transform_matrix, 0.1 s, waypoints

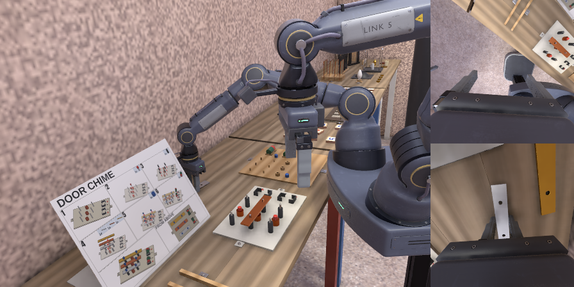R 630 -269 4, -1 0 -100, 76 -65 0, 28. L 350 303 359, 0 0 -100, 0 -100 0, 110. Base. Camera 464 883 651, 5 -92 -38, -100 -2 -9
right matrix: 0.651 0.759 -0.006 0.630 0.759 -0.651 -0.002 -0.269 -0.006 -0.004 -1.000 0.004; gripper: 0.028
left matrix: 1.000 0.000 -0.002 0.350 0.000 -1.000 0.000 0.303 -0.002 0.000 -1.000 0.359; gripper: 0.110
base: 0.000 0.000 0.000

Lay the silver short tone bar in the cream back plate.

right matrix: 0.644 0.765 -0.003 0.625 0.765 -0.644 -0.001 -0.265 -0.003 -0.002 -1.000 0.077; gripper: 0.000
left matrix: 1.000 0.000 -0.001 0.350 0.000 -1.000 0.000 0.303 -0.001 0.000 -1.000 0.359
base: 0.000 0.000 0.001
